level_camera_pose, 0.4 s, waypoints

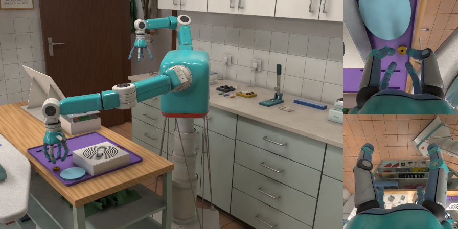R -198 422 2395, 0 100 0, -9 0 -100, 126, tips 0 -73 123, 72 0 123, 0 72 123, -72 0 123. L -459 651 1352, 0 100 0, -6 1 -100, 34, tips 0 24 123, 24 0 123, 0 -23 123, -23 0 123. Base. Camera 710, 0 32 95, 100 -1 0
R450606849500600500491500400126t500500500i500500500m500500500r500500500 L385663588500600500494501400034t500500500i500500500m500500500r500500500 B500500500

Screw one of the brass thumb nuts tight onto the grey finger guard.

L384671587501600500494500400034
